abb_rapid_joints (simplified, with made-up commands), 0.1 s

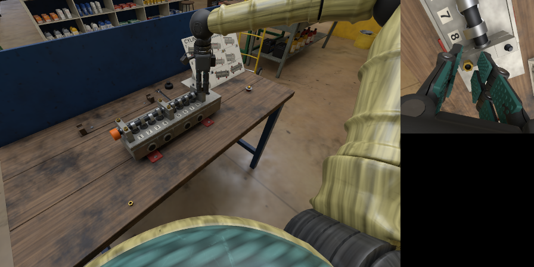R joints 135 47 46 105 -64 -75 153, 722 -287 177, 1 -1 -100, 94 -34 1, 24. Torso joints 582. Base. Camera 124 -31 571, 63 -26 -73, -38 -92 0
MoveAbsJ [134.5,46.7,45.6,105.1,-64.3,-75.0,153.1], v10, fine, tool0;
g_MoveTo 24.5;
Set_torso [582.3];
Set_base [0.0,0.0,0.0];

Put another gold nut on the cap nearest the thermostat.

MoveAbsJ [134.5,46.8,45.6,105.1,-64.2,-74.9,152.9], v10, fine, tool0;
g_MoveTo 26.5;
Set_base [0.0,0.1,0.0];
